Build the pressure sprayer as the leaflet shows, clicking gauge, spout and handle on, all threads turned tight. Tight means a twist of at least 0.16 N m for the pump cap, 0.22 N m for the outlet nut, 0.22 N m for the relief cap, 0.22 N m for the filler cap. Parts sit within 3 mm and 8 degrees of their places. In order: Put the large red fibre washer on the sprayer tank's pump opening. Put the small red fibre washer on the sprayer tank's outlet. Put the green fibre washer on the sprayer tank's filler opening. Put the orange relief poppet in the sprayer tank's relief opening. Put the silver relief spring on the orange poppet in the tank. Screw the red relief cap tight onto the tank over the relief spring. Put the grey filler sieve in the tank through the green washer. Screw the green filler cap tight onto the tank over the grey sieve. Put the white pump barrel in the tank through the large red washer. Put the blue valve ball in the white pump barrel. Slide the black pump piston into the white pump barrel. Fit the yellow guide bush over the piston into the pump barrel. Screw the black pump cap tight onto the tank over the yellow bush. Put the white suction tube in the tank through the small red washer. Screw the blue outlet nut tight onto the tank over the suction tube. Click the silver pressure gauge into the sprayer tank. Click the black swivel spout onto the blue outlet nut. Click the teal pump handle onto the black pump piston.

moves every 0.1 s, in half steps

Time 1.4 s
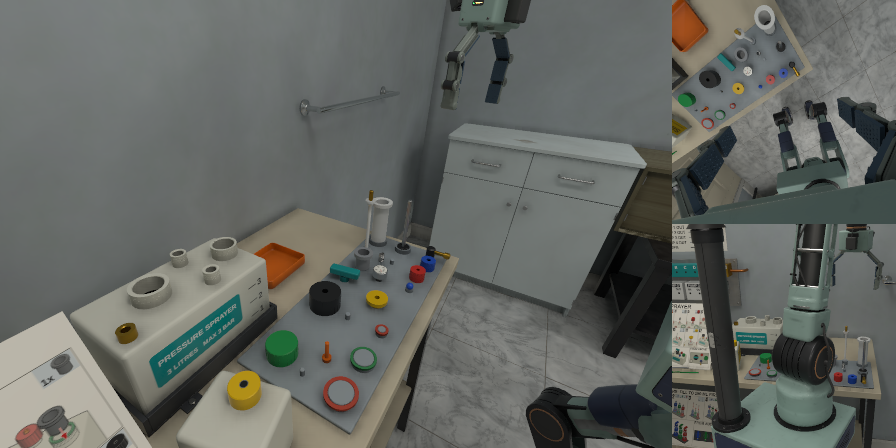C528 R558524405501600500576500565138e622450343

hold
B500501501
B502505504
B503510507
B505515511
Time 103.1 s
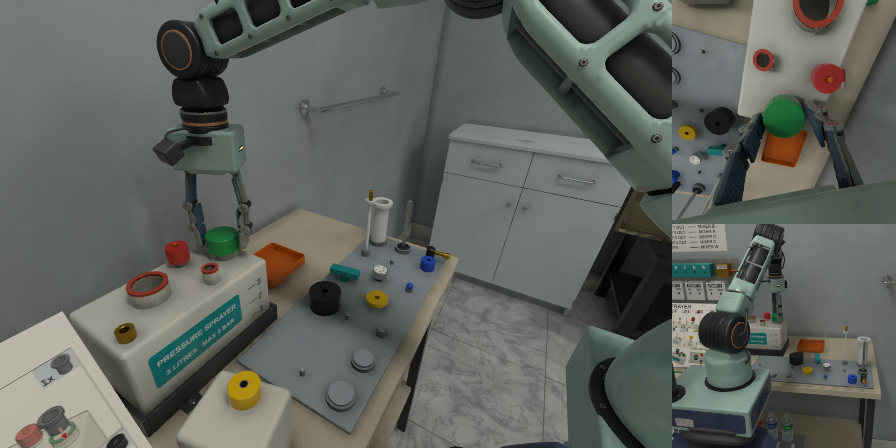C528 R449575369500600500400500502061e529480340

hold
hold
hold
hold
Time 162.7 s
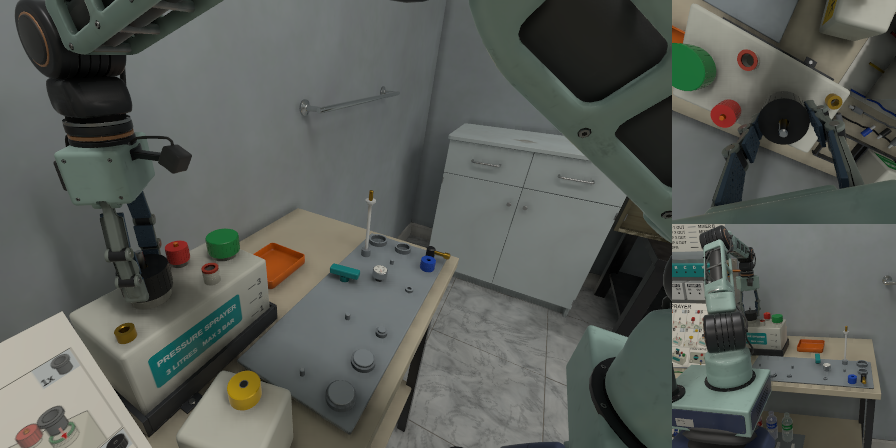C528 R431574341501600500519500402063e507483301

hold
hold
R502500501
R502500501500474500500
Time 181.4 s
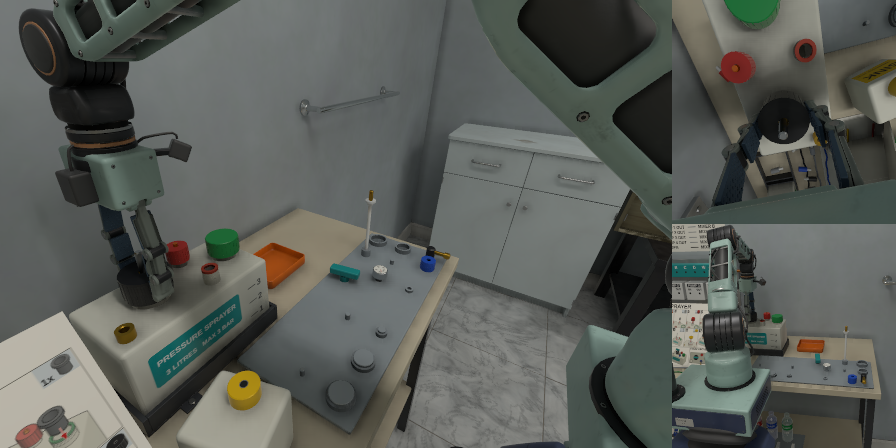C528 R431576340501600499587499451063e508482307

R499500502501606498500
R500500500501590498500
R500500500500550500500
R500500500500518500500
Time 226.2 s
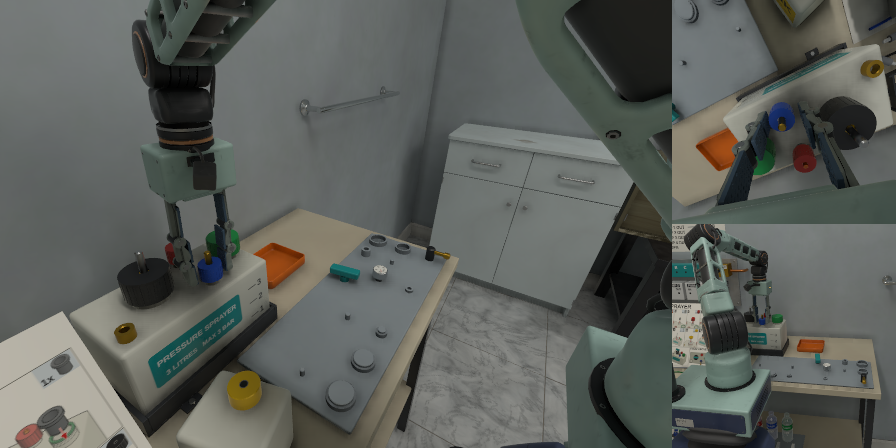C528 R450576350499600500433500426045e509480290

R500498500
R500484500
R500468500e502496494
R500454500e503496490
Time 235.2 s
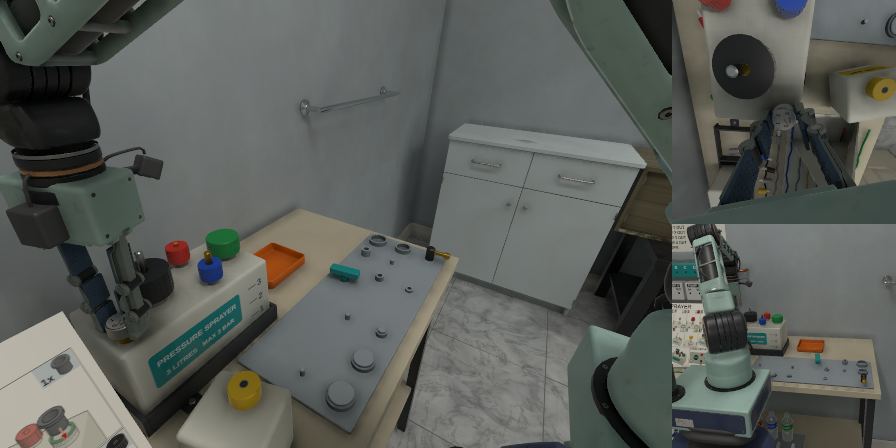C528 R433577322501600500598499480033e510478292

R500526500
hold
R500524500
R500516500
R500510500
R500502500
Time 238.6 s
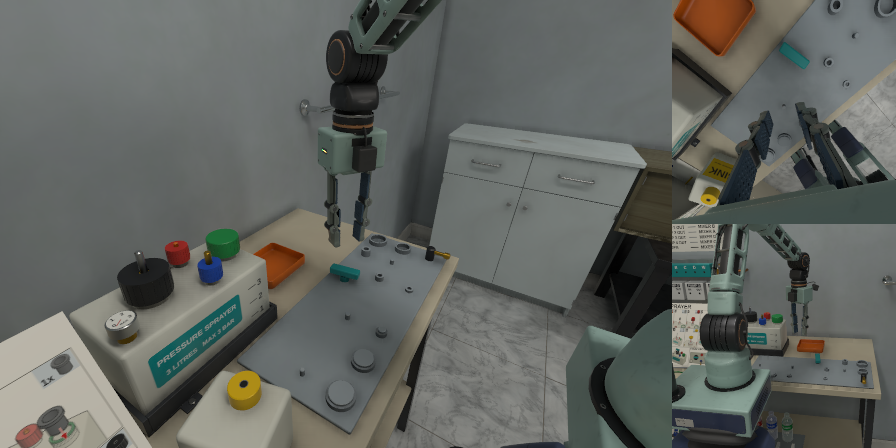C528 R506576378501600499587499549038e543458314

R592522574502474501500
R594520572502474501500
R593518572501474498500
R592520574501474498500
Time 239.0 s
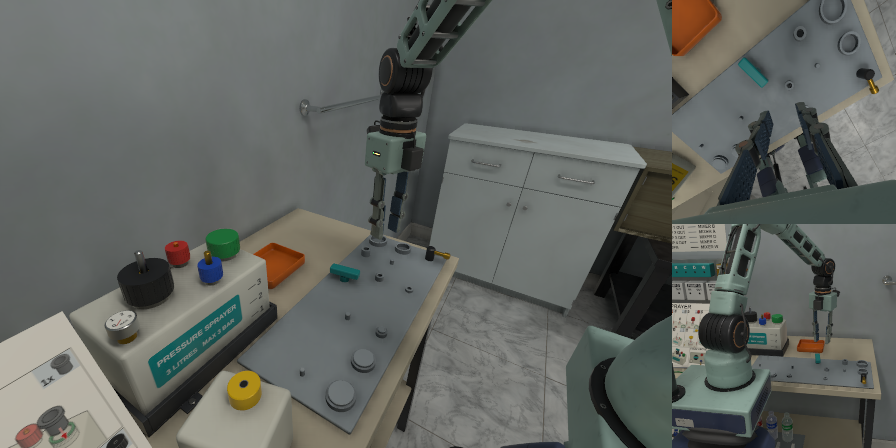C528 R527581394501600499576500565038e547460324

R594524574503474499500
R593526572503474499500
R591530571503474499500
R587538570500476500500
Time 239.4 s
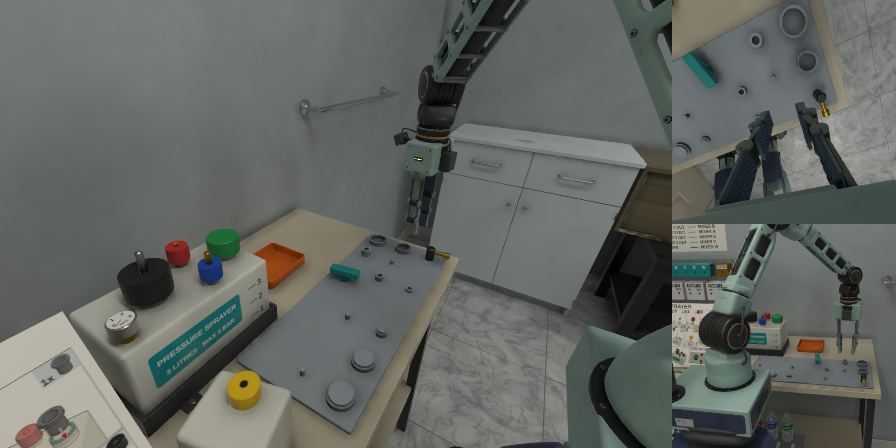C528 R547587410501600499561500579038e552465337

R579550561500478500500
R566558550503482499500
R538552531503488499500
R517540514
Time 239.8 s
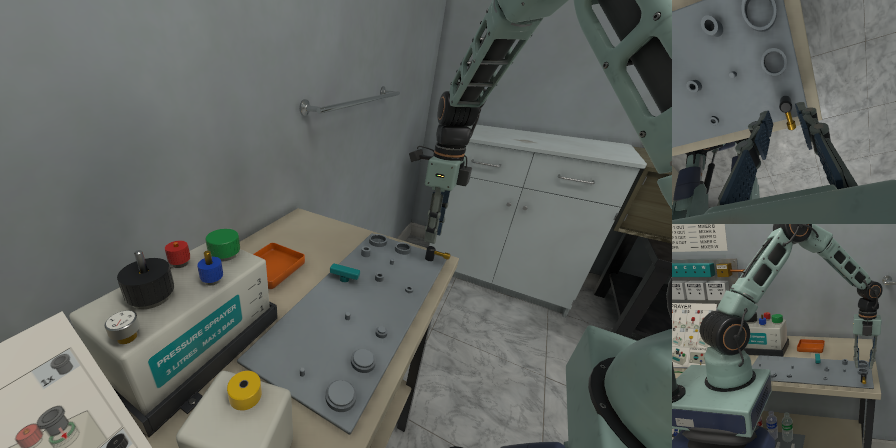C528 R559599420501600499552501586038e557473350

R503520503
R500506500
hold
hold
R500508500
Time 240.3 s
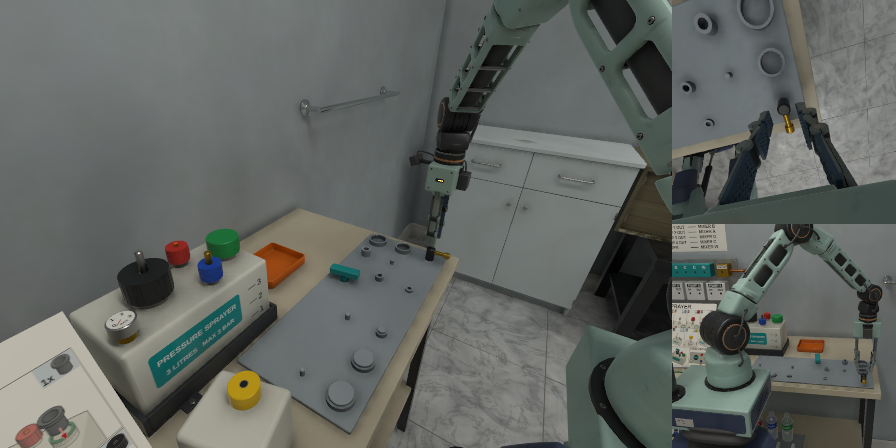C528 R559600420501600500552500586038e557474352

R500516500
R500522500
R501524498
R501530498
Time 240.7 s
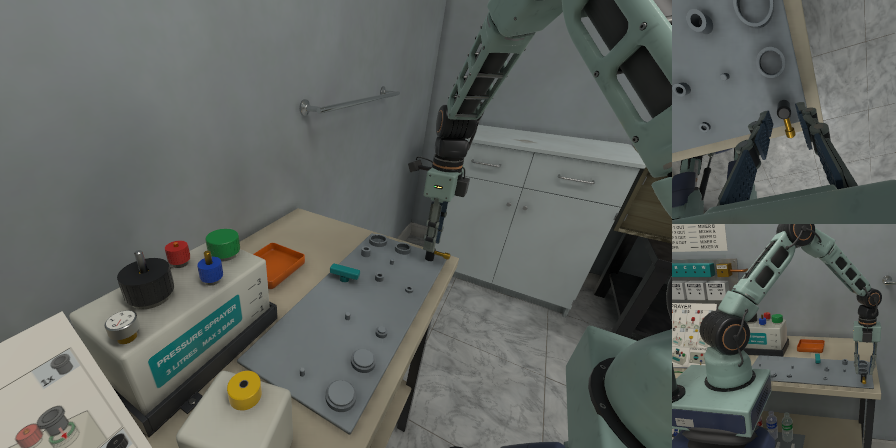C528 R559605420501600499552500586038e557476354

R500536500
R500532500
R499518502
R500508500
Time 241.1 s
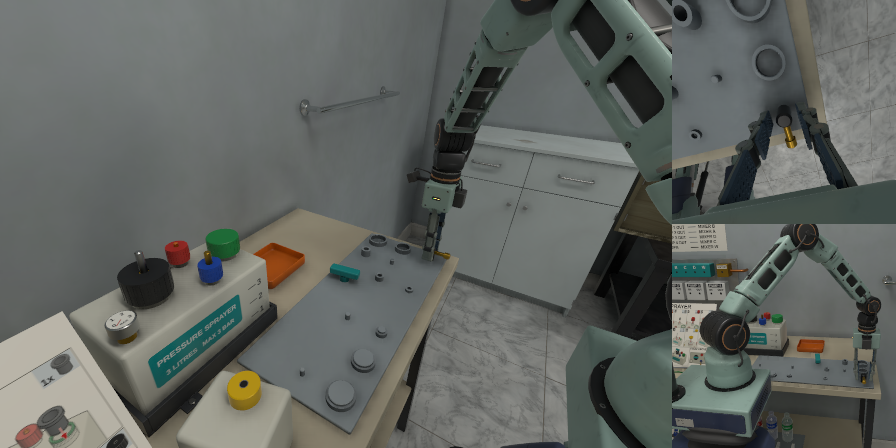C528 R559611420501600500552500586038e556479356

Re494502500
R500500500
hold
hold
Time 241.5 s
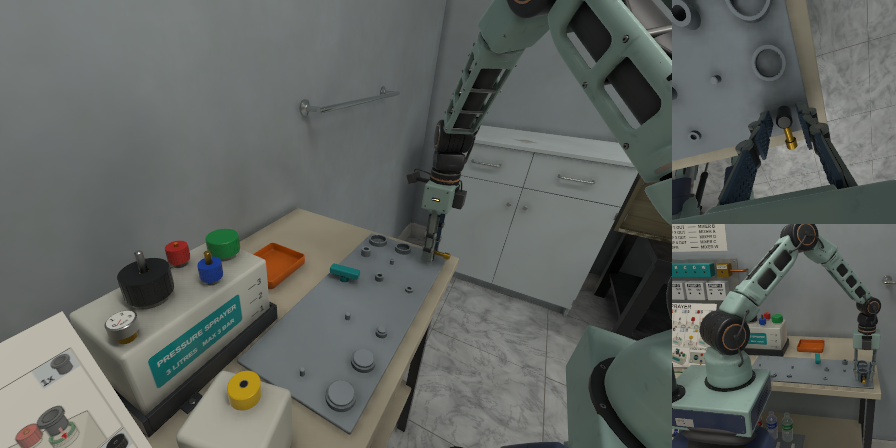C528 R559611420501600500552500586038e556480356

R500500500500498500472
hold
hold
hold
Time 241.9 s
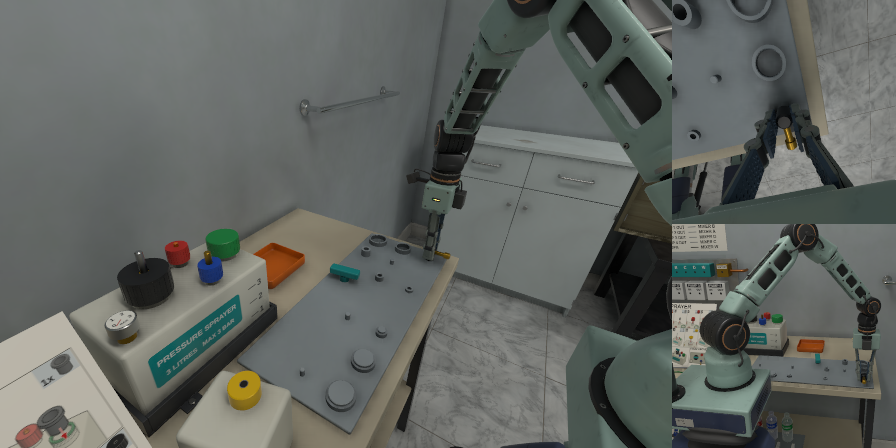C528 R559612420501600500551500586021e556480356

hold
hold
hold
hold
R500484500
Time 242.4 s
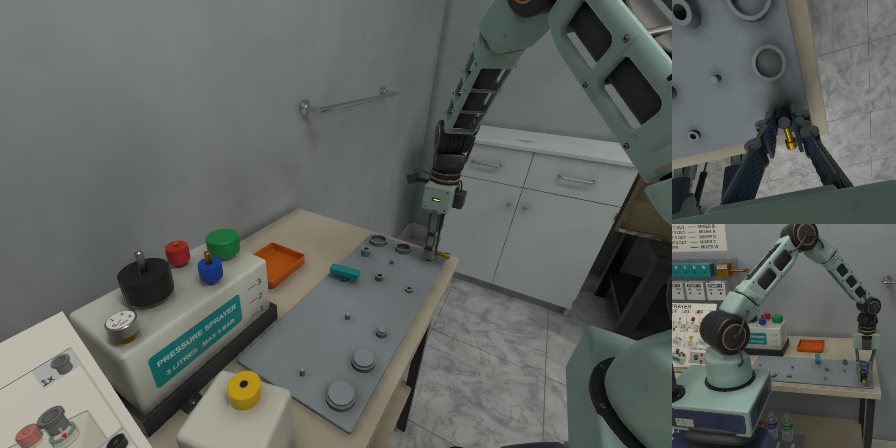C528 R559611420501600500551500586021e556480356

R497466497
R480450485
R456442473
R428444456
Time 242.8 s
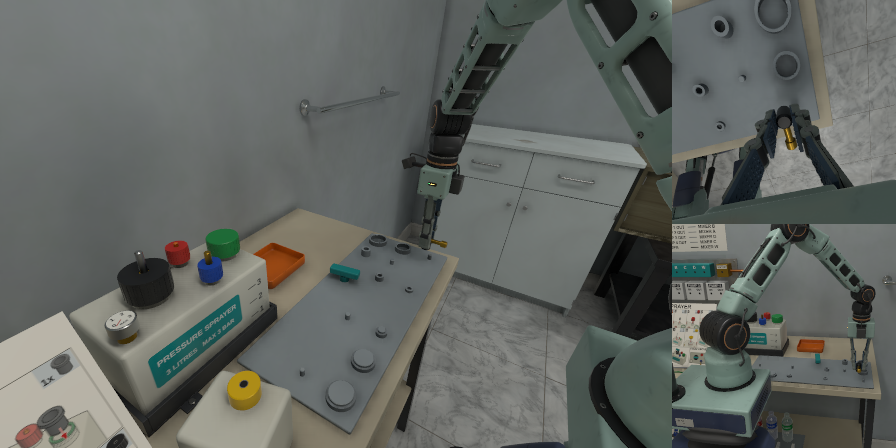C528 R552600416501600500551499586021e554473350

R409452444
R401456437
R401460437
R399462436
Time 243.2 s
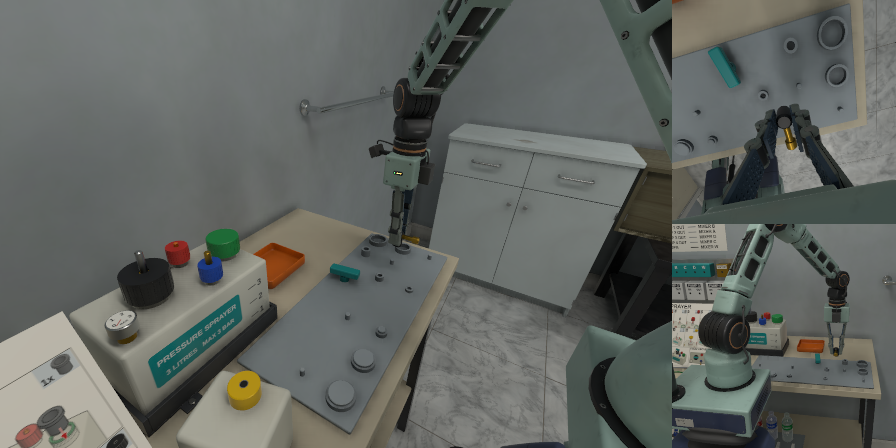C528 R530590402502600501551499586021e548466336

R399464436
R397466434
R399466436
R398464438499502502500
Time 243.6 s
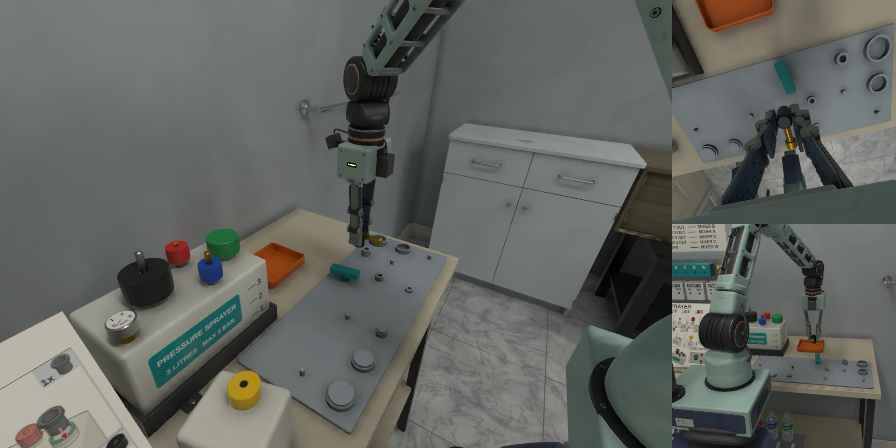C528 R508582387502600501551499586021e543462325

R399466436e474496458
R397464435
R399464436
R400464439
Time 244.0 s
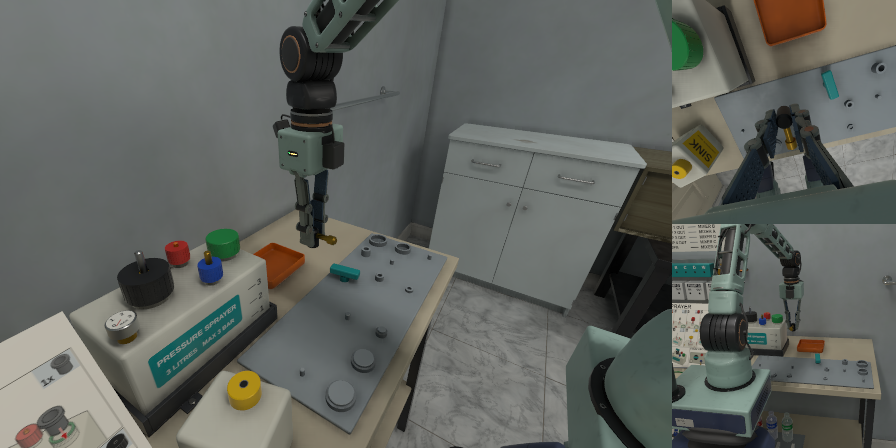C528 R485574373501600501552499585021e537461316

R399466436
R399466436
R399466436
R402466439
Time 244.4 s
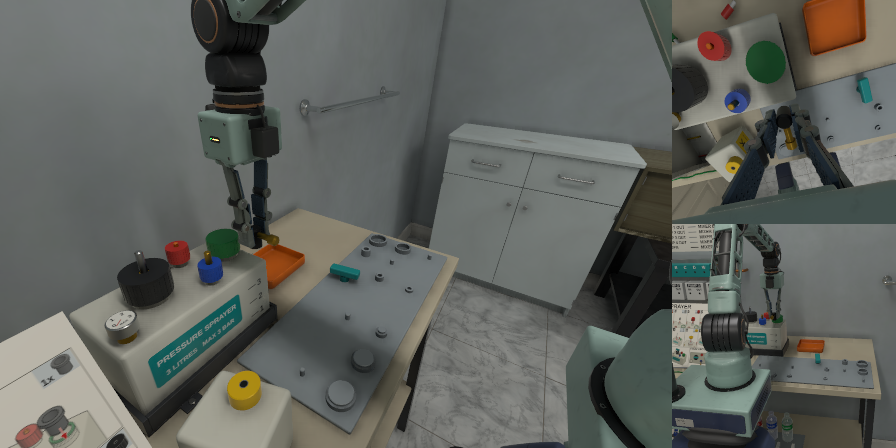C528 R462566359501600501552499585021e530464311

R411468444500500500500
R434478458
R458486474
R480494489
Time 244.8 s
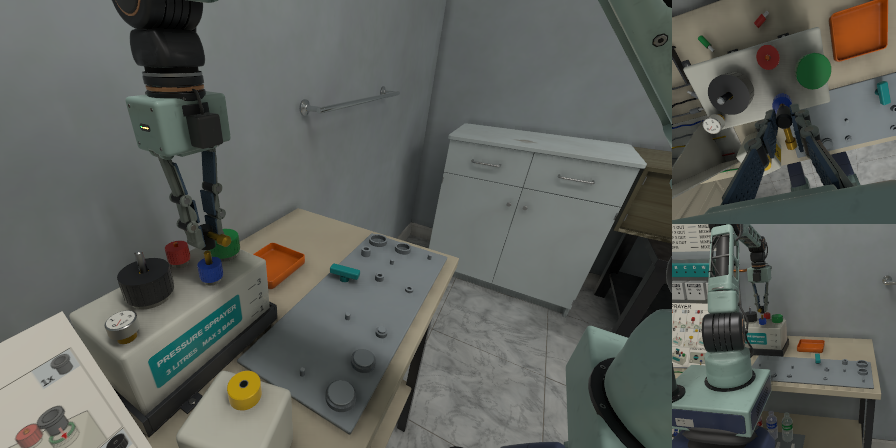C528 R449562351502600501552498585021e523468308

hold
R500500500
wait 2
R500502500
R501506498
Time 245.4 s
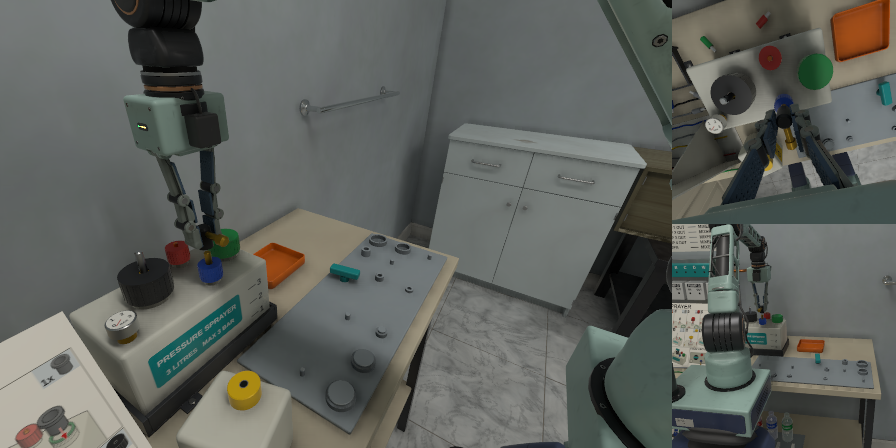C528 R449562351501600501552499585021e523468308

R501510498
R501512498
R500514500
R500514500
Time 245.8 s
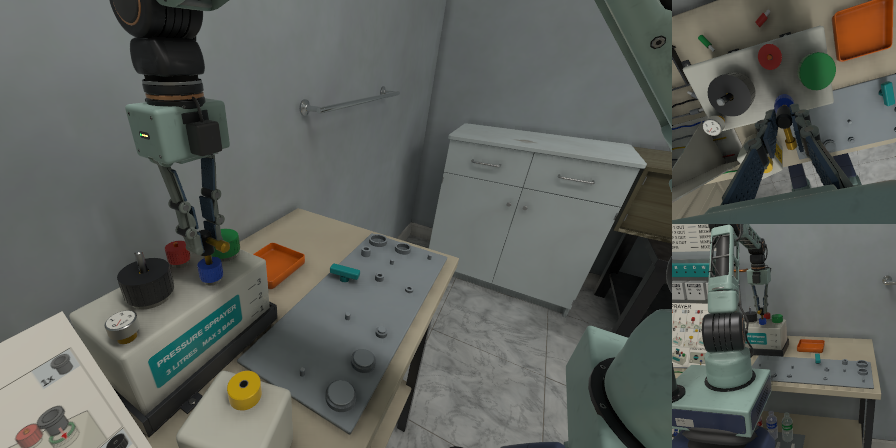C528 R449564350501600501552498585021e522469308

R500514500
R500514500
hold
hold
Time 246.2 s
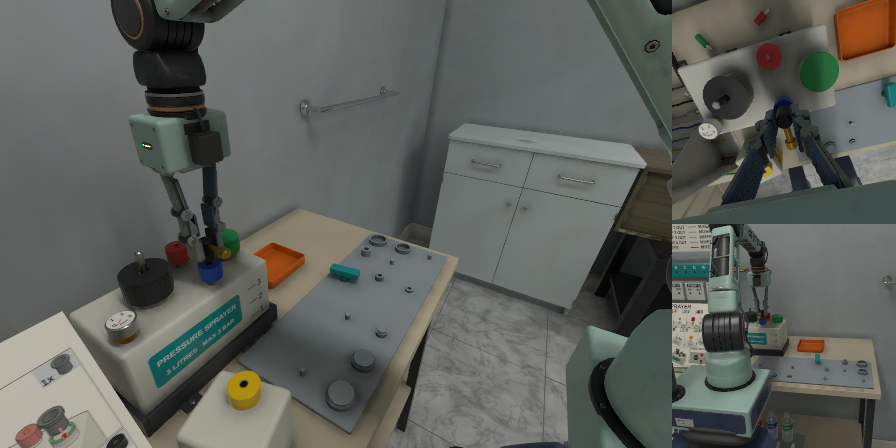C528 R449567350501600501552498585021e522469308

hold
R500508500
R500516500
R500520500
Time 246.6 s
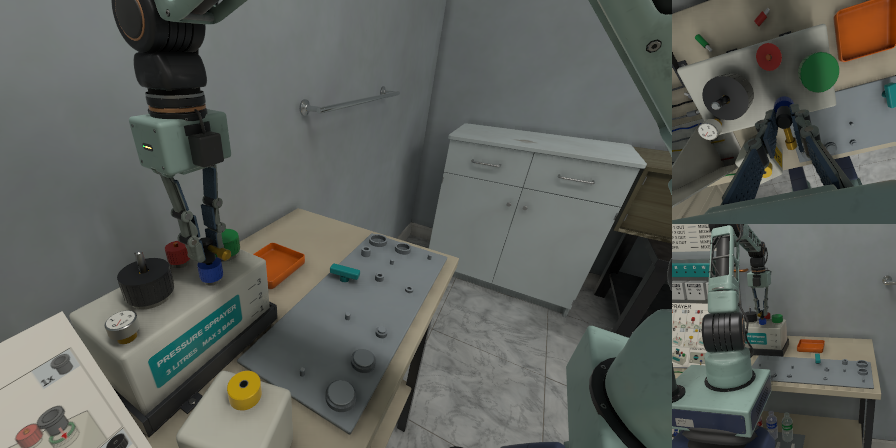C528 R449567350501600501552499585021e522469308

R500526500
R500528500
hold
hold
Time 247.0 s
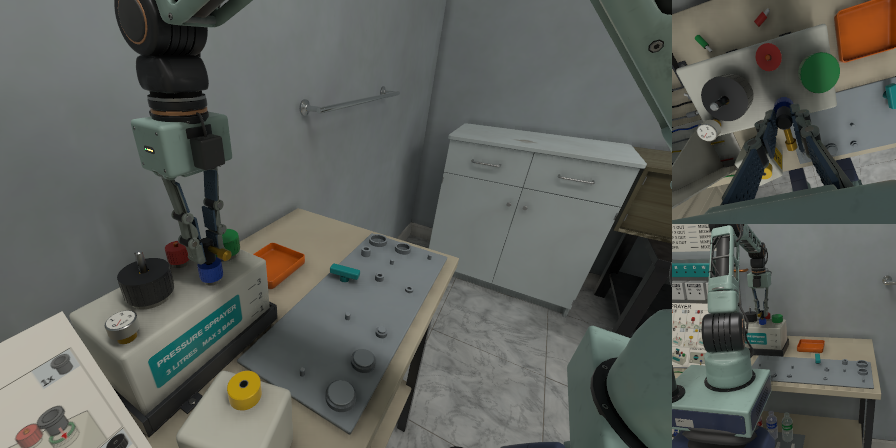C528 R449568351500600501552499585021e521470309

hold
R500514500
R500508500
R500502500
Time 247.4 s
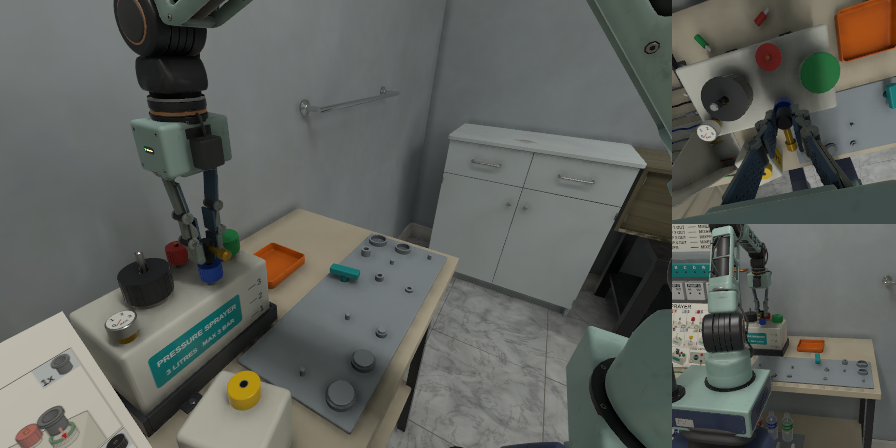C528 R449568351501600501552499585021e521470309

R500496500
hold
hold
R500496500500500500510
hold
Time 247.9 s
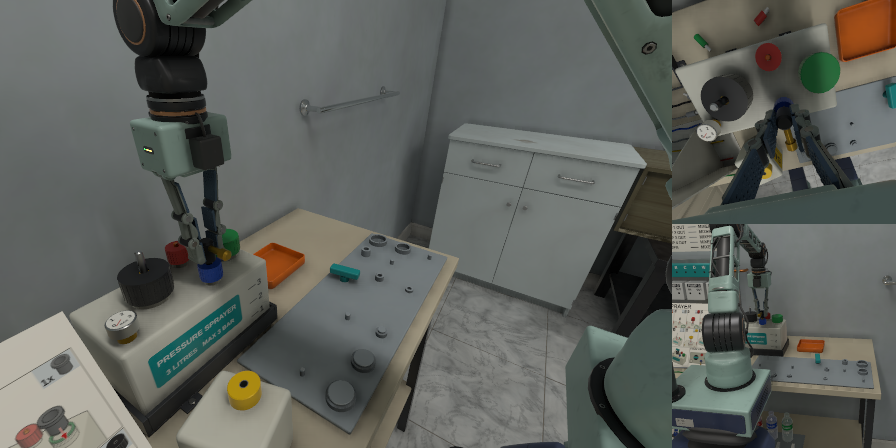C528 R449568351501600501552499585021e521470309

R501496498
hold
hold
hold
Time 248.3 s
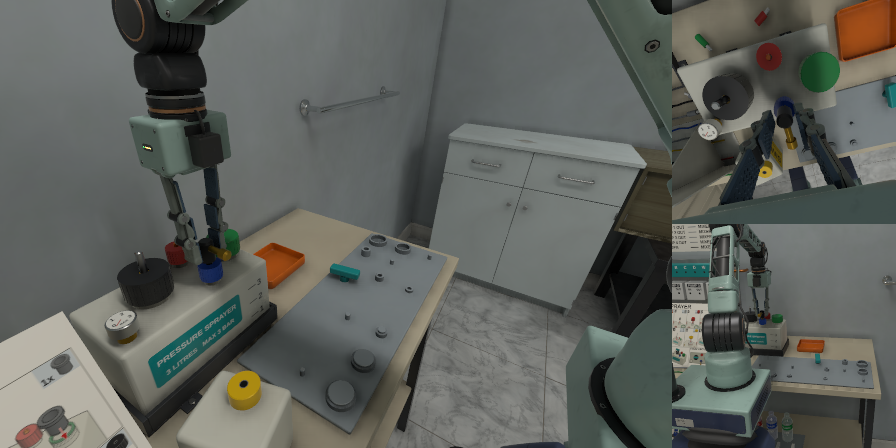C528 R449568350501600501552499585031e522469308

R500486500
R502468501
R506450506
R518450516
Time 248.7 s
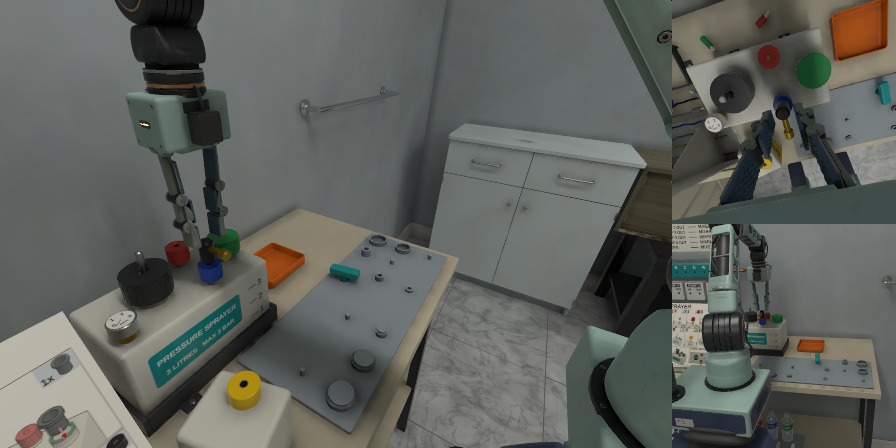C528 R450560351501600501552499585031e524468308

R547478538498496499500
R575512562498492499506
R586540574500492500500
R584556571500492500500
